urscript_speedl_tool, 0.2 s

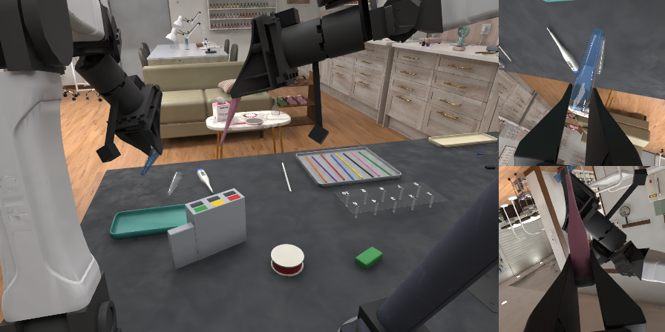R -18 115 510, -91 26 31, -35 -10 -93, 18. L -196 241 580, 31 82 48, -95 22 23, 22. Camera 367, -1 43 90, 100 3 0

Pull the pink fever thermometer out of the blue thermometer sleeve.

speedl(in_tool([0.022, 0.052, 0.025, 0.61, 0.33, -0.09]), a=5) # right
rq_move(207) # right
speedl(in_tool([-0.016, 0.090, 0.021, -0.47, 0.19, -0.49]), a=5) # left
rq_move(193) # left
